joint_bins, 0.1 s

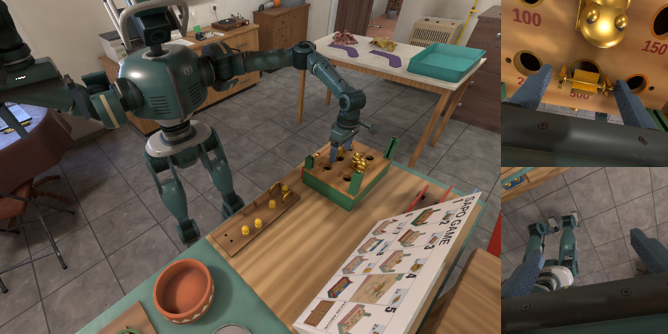R joints 162 57 -122 99 -49 115 -139, 329 -318 444, 0 0 -100, 0 -100 0, 110. L joints 100 57 -110 74 98 -81 24, 520 421 113, -1 0 -100, 16 -99 0, 80. Torso joints 427. Base. Camera 954 -198 712, -64 36 -68, 54 84 -7

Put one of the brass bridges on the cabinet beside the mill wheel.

128 128 128 128 128 128 128 255 132 129 130 129 128 123 128 185 128 128 128 128
